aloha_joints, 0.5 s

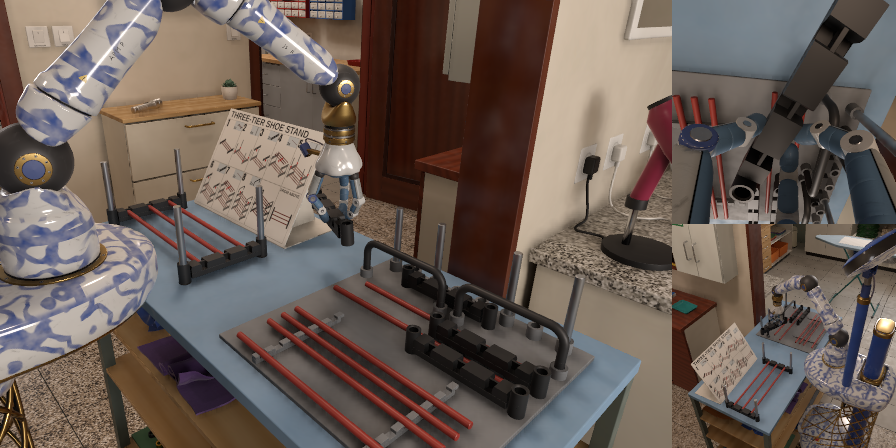R joints 11 35 -9 93 8 52 1, 545 -149 975, 3 1 -100, 92 -40 2, 23, tips 0 -26 147, 11 12 143, -11 12 143. Torso joints 579. Base. Camera -102 -852 1366, 62 68 -40, 74 -67 2
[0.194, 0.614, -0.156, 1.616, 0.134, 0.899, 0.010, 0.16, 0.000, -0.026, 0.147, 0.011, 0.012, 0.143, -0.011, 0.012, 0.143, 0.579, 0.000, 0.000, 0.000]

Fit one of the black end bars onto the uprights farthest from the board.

[-0.090, 0.429, -0.199, 1.804, 0.144, 0.894, 0.512, 0.06, 0.000, -0.008, 0.139, 0.003, 0.001, 0.137, -0.005, 0.000, 0.137, 0.579, 0.000, 0.000, 0.000]
